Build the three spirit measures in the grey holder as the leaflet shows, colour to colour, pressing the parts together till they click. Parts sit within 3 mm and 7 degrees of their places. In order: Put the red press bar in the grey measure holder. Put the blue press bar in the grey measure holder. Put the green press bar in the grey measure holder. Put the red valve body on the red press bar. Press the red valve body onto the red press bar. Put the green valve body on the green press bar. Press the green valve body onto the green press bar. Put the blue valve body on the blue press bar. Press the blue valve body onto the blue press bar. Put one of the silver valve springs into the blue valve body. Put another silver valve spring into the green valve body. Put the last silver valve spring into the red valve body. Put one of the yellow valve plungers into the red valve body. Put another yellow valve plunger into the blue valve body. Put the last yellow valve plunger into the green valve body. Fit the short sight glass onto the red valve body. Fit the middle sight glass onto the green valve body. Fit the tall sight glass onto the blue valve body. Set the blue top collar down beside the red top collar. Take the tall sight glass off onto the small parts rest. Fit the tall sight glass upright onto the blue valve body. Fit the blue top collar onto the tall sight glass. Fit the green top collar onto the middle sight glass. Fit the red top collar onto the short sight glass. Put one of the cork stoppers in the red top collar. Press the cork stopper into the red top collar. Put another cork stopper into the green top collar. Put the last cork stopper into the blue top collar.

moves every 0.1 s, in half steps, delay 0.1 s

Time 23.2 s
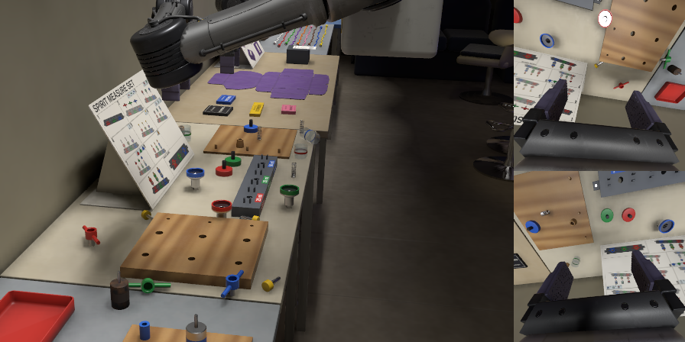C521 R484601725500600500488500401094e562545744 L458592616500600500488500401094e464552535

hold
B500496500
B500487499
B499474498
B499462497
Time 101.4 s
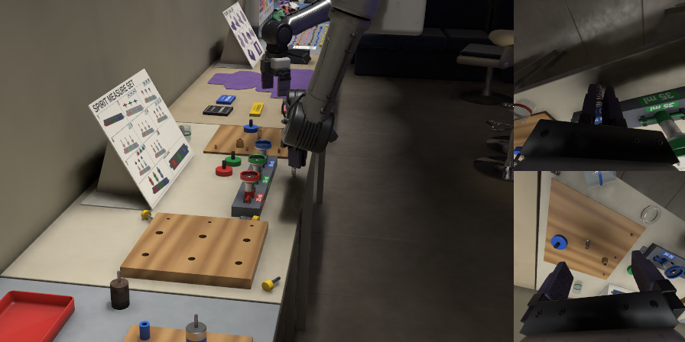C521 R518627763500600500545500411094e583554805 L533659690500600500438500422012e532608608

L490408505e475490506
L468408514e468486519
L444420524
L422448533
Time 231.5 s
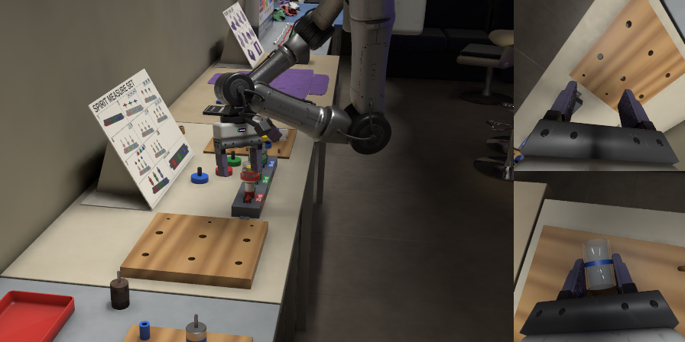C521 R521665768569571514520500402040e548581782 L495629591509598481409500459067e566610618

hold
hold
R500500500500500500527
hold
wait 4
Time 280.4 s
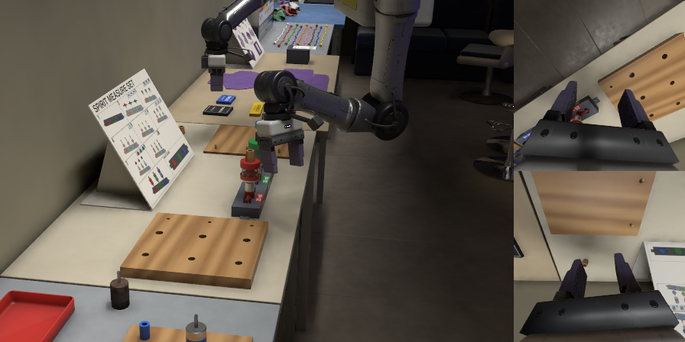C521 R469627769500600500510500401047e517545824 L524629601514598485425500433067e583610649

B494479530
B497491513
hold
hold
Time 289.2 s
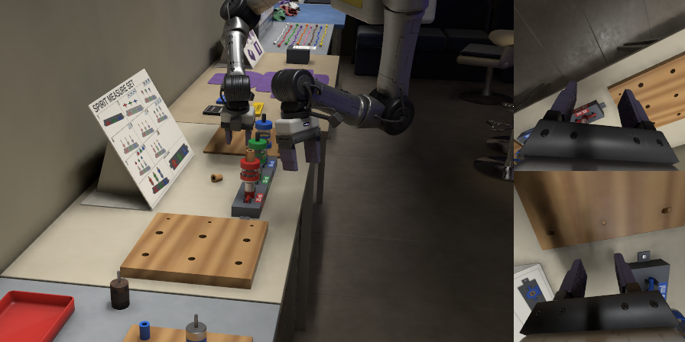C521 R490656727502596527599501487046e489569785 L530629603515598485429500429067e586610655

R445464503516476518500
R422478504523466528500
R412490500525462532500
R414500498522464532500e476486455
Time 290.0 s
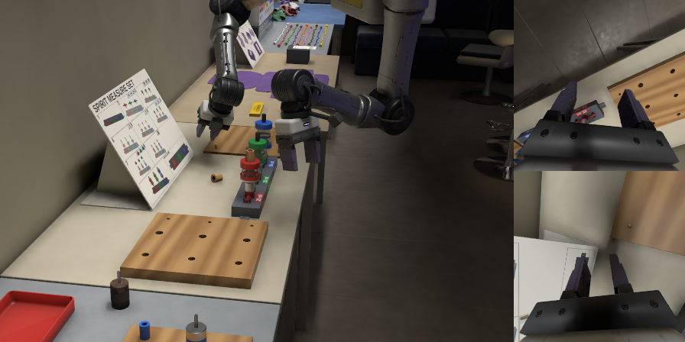C521 R464653727460582540591531527033e482564773 L530629603515598485429500429067e586610655

hold
hold
hold
hold
R501480490497506497513
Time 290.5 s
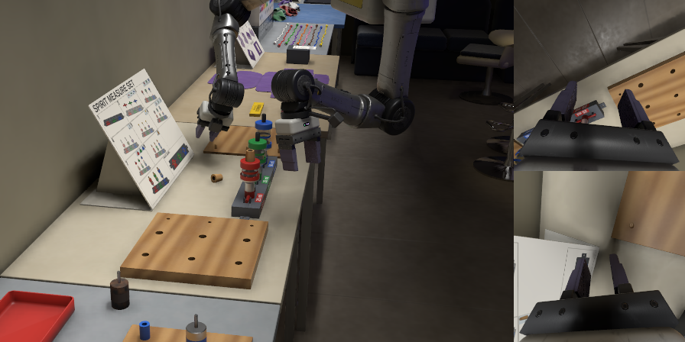C521 R464653727460582540591531527033e482564773 L530629603515598485429500429067e586610655

R506462476494514494500
R510468449486528489500
R515486426480542484500
R519500413475550482500e503522456
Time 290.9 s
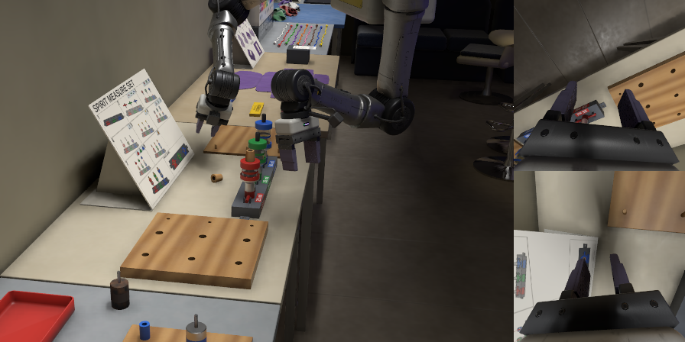C521 R467647717475589539597526505044e481564770 L530629603515598485429500429067e586610655

R520506412473552485500e506526456
R517508412470552488500
R517510412469552492500
R516510408467554497500
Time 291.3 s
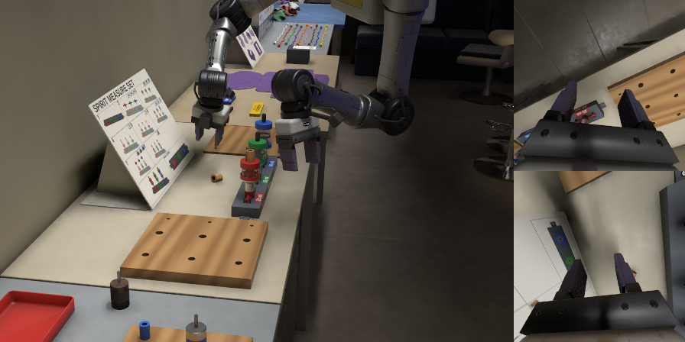C521 R471648698496597524592513463046e484571761 L530629603515598485429500429067e586610655

R515512409467554499500
R512522420472548501500
R508532436477538503500
R505540460485524505500e521524475
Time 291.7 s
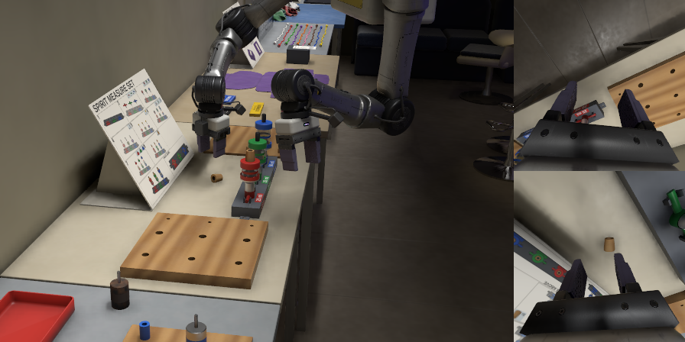C521 R473653681501600504572502431046e489579754 L530629603515598485429500429067e586610655

R502542480492512503500e515516481
R500528494
hold
R500500503500500500500
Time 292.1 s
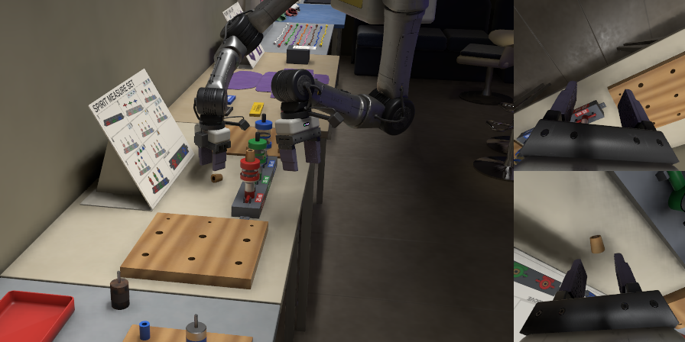C521 R474659678500600500568500427046e491581751 L530629603515598485429500429067e586610655

hold
R500506500
R500530500
R499552501
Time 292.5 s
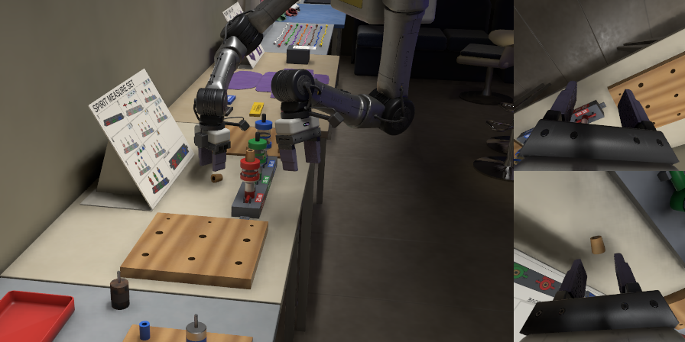C521 R474662678500600500568500427046e492582750 L530629603515598485429500429067e586610655

R501552501
R500538500
R499520501
hold
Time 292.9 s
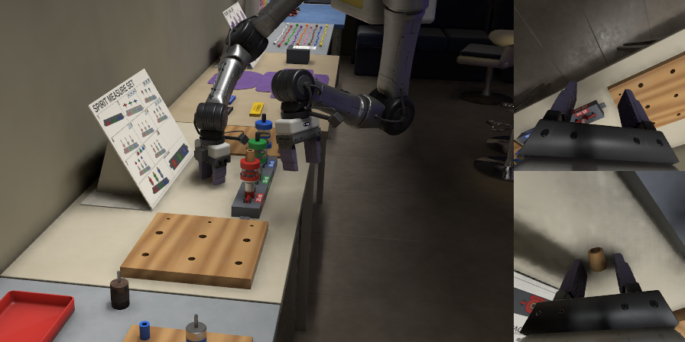C521 R474670678500600500568500427046e495585747 L530629603515598485429500429067e586610655

R500500500
R500500500500502500460
R500500500500502500460
R500500500500500500460
hold
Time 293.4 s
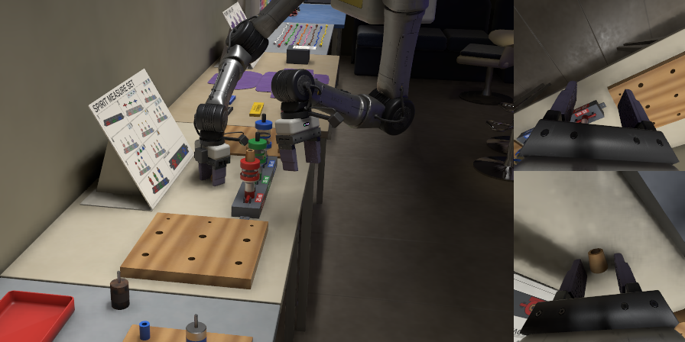C521 R474670678500600500568500426041e495585747 L530629603515598485429500429067e586610655

R500500500500500500464
hold
hold
hold
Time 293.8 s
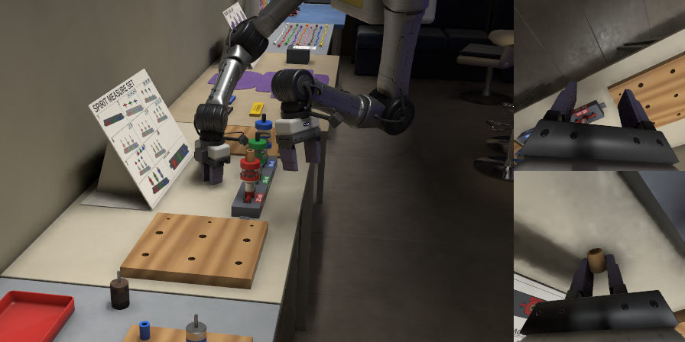C521 R474670678500600500568500426024e495585747 L530629603515598485429500429067e586610655

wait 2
R497482497
R493464493
R475466479
R462482467
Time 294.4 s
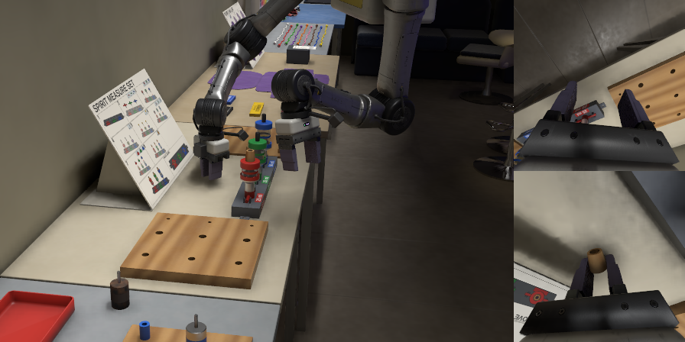C521 R471665677500600500568500426024e493583746 L530629604515598485429500429067e586610655

R468504467500498500500
R481520479
R494518494
hold
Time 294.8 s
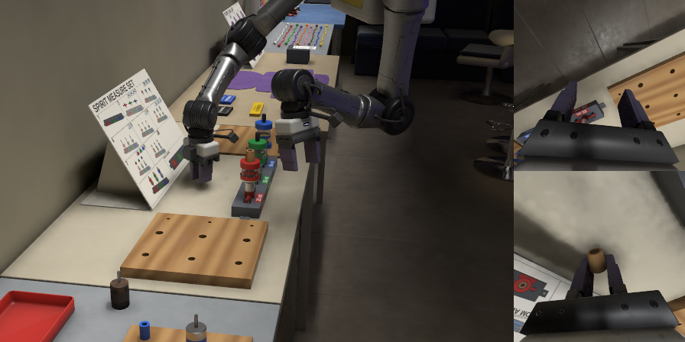C521 R467667672500600500568500427024e494583738 L530629603515598485429500429067e586610655

hold
hold
R500512500
R500522500
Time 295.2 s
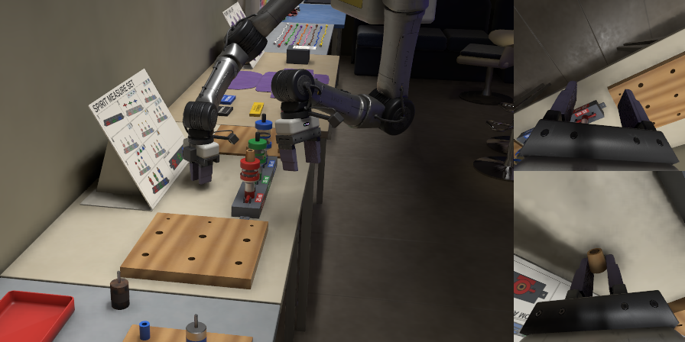C521 R466668672500600500568500427024e495583738 L530629603515598485429500429067e586610655

R501516499
hold
hold
hold
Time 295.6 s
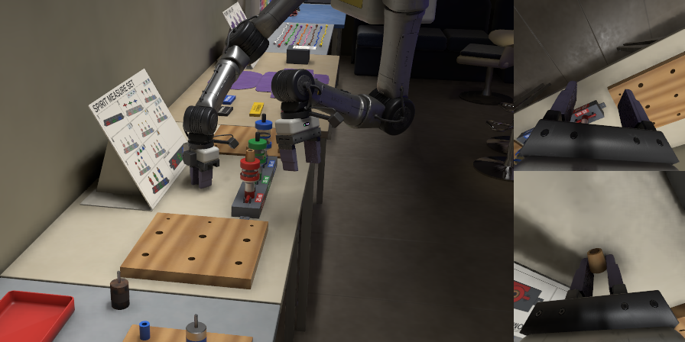C521 R466670672500600500568500427024e496584737 L530629603515598485429500429067e586610655

hold
R500500500500500500526
hold
hold
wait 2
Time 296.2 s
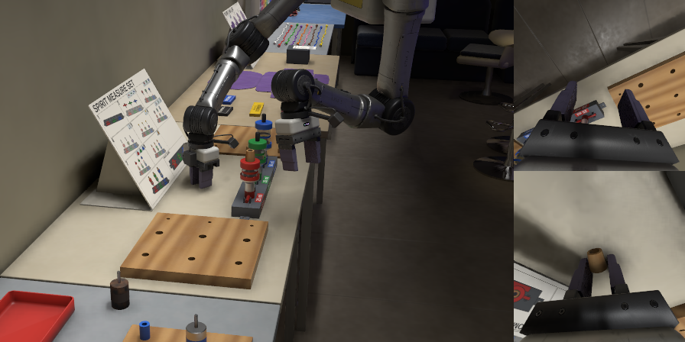C521 R467670672500600500568500427036e496584737 L530629603515598485429500429067e586610655

hold
hold
hold
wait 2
R501482501e488490513
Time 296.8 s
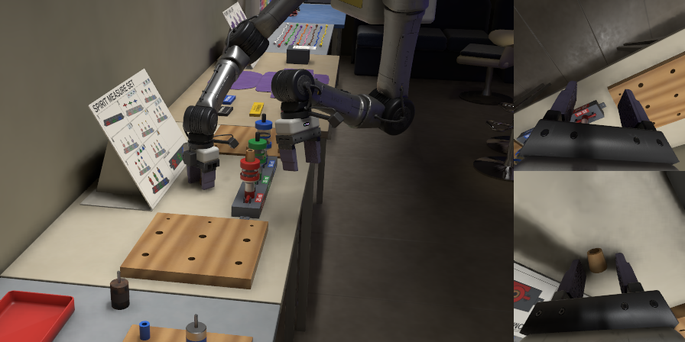C521 R466670672500600500568500427050e496584737 L530629603515598485429500429067e586610655

R504460504500500500497
R512446514499498501500
R522446523497498503500
R526468525497498503500
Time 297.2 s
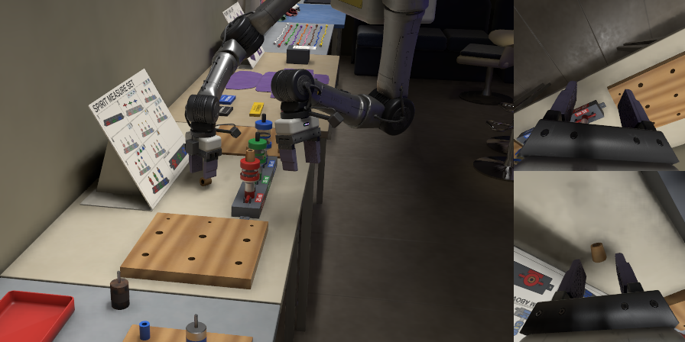C521 R469660674498600499569500428047e491581747 L530629603515598485429500429067e586610655

R520490519
R512502508499498499500
R504502501
hold
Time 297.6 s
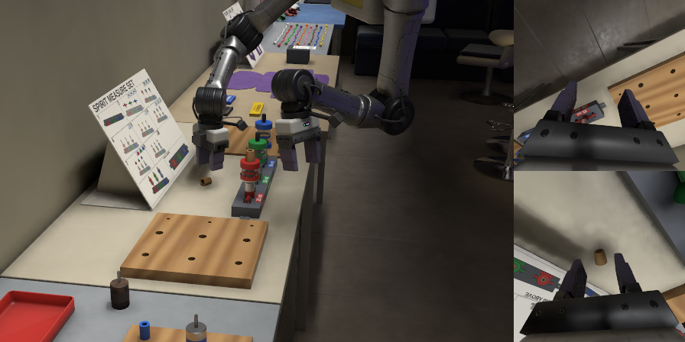C521 R472659677498600498570500428047e491581751 L530629603515598485429500429067e586610655

hold
R500528500
R499554501
R503556500
R501540499
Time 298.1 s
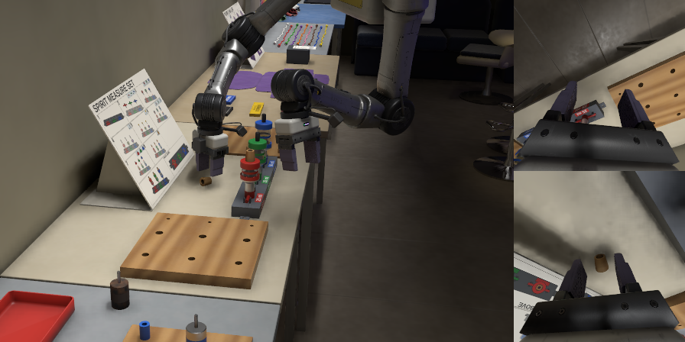C521 R472666677498600498570500428047e494584748 L530629603515598485429500429067e586610655

R497520500
hold
R500500500
R501500501501500501460
